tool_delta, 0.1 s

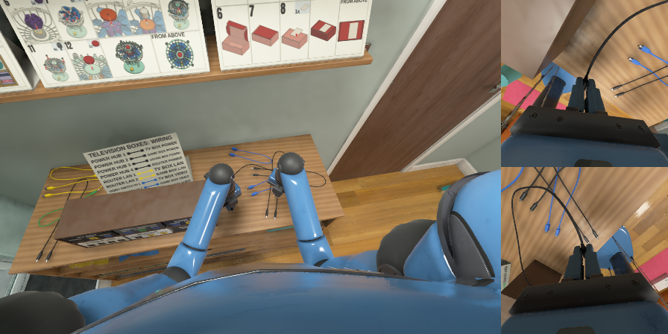R 110 731 337, -4 100 7, 84 7 -54, 10. L -82 763 291, 3 100 -6, 78 1 62, 9. Base. Camera 919, 0 85 53, 100 0 0

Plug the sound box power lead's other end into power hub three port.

R490507482506506529490 L495489470491508475491 B500500500
